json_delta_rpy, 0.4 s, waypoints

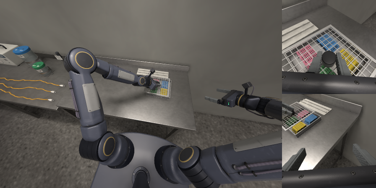R 471 -379 160, 61 55 -57, 67 -74 0, 110. L 557 -26 89, 54 -60 -59, -74 -67 0, 31. Base. Camera 44 12 655, 56 11 -82, 19 -98 0

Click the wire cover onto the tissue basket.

{"right": {"position": {"x": 0.2, "y": 0.2, "z": 0.0}}, "left": {"position": {"x": 14.7, "y": -14.8, "z": -9.2}, "rotation": {"roll": -0.6, "pitch": 0.5, "yaw": 0.0}, "grip": 0.19}}
